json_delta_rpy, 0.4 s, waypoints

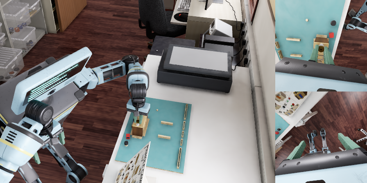R 340 -133 333, 0 0 -100, 0 -100 0, 110. L 385 366 127, 0 0 -100, -95 -31 0, 18. Base. Camera 1047 -508 1257, -46 61 -65, 79 62 1

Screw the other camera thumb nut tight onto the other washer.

{"right": {"position": {"x": 0.1, "y": 0.0, "z": -0.3}}, "left": {"position": {"x": 0.0, "y": 0.0, "z": -10.0}, "rotation": {"roll": 0.0, "pitch": 0.1, "yaw": 0.1}, "grip": 0.00}, "base": {"forward": -0.2, "left": 0.2, "turn_left": 0.0}}
